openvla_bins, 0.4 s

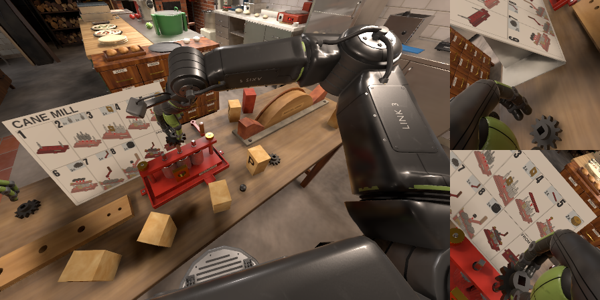R -153 -50 451, 0 65 76, -76 -49 42, 20, tips 15 28 124, 24 63 125, 6 63 125, -10 43 56, -22 42 51. L -664 158 439, -1 66 75, -64 57 -51, 44, tips 15 -17 124, 23 -76 125, 6 -76 125, -10 -40 66, -21 -39 59. Base. Camera 1317, 0 -66 -75

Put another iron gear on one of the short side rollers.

128 128 128 128 128 128 14 128 128 128 128 128 128 128 128 128 128 128 128 128 128 128 128 135 136 128 128 128 117 128 128 128 128 128 128 128 128 128 128 128 128 128 128 128 128 128 128
